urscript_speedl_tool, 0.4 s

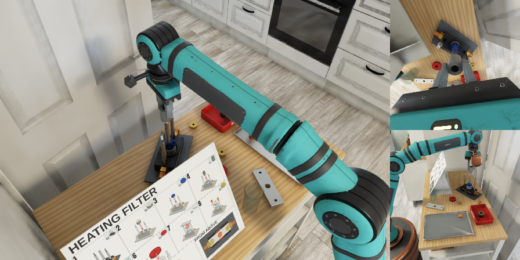R -87 654 654, 0 100 0, -56 0 83, 32. Camera 893, 0 75 66, 100 0 0

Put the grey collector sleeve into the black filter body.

speedl(in_tool([0.002, 0.000, 0.041, 0.00, 0.00, 0.00]), a=5)
rq_move(208)
